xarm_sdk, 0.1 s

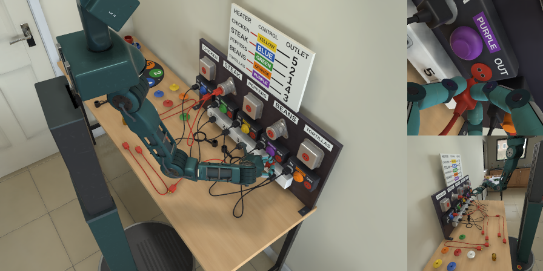R 566 -164 192, 90 11 -43, 32 -82 47, 13, tips 0 -20 151, 2 1 149, -19 11 151. Base. Camera -110 -804 1308, 33 59 -73, 88 -48 1
arm.set_servo_cartesian([565.5, -164.1, 191.7, 132.7, -50.3, 61.4])
arm.set_gripper_position(77)
arm.move_thumb(0.0, -20.1, 151.4)
arm.move_index(2.2, 1.3, 149.4)
arm.move_middle(-19.2, 11.1, 151.1)
base.move(0.0, 0.0, 0.0)

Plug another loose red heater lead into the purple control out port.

arm.set_servo_cartesian([565.5, -164.1, 192.0, 132.6, -50.3, 61.5])
arm.set_gripper_position(0)
arm.move_thumb(-1.0, -4.9, 144.2)
arm.move_index(-8.1, -3.9, 142.1)
arm.move_middle(-1.2, -3.9, 139.1)
base.move(-0.2, 0.0, 0.0)
